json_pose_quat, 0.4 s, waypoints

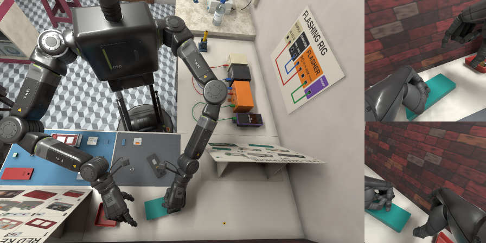R 637 -116 95, 42 31 -85, 89 2 45, 57, tips 15 -2 124, 15 95 125, 6 44 74, -10 41 66, -22 39 60. L 656 1 23, 15 -48 -86, -91 28 -31, 0, tips 21 -44 80, 18 -45 124, 6 -43 74, -10 -41 67, -22 -38 60. Base. Camera 632 16 825, -38 21 -90, 31 95 9
{"right": {"position": [0.637, -0.116, 0.095], "rotation": [0.053, 0.646, 0.713, 0.267], "gripper": 0.057, "thumb": [0.015, -0.002, 0.124], "index": [0.015, 0.095, 0.125], "middle": [0.006, 0.044, 0.074], "ring": [-0.010, 0.041, 0.066], "little": [-0.022, 0.039, 0.060]}, "left": {"position": [0.656, 0.001, 0.023], "rotation": [0.078, 0.546, -0.796, 0.249], "gripper": 0.000, "thumb": [0.021, -0.044, 0.080], "index": [0.018, -0.045, 0.124], "middle": [0.006, -0.043, 0.074], "ring": [-0.010, -0.041, 0.067], "little": [-0.022, -0.038, 0.060]}, "base": [0.000, 0.000, 0.000]}

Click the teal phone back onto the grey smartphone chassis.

{"right": {"position": [0.638, -0.116, 0.095], "rotation": [0.047, 0.646, 0.713, 0.268], "thumb": [0.016, -0.002, 0.124], "middle": [0.006, 0.044, 0.073], "little": [-0.021, 0.039, 0.060]}, "left": {"position": [0.654, 0.001, 0.007], "rotation": [0.078, 0.552, -0.794, 0.243], "thumb": [0.022, -0.045, 0.081], "index": [0.017, -0.049, 0.125], "ring": [-0.010, -0.040, 0.067]}, "base": [0.000, 0.000, -0.001]}
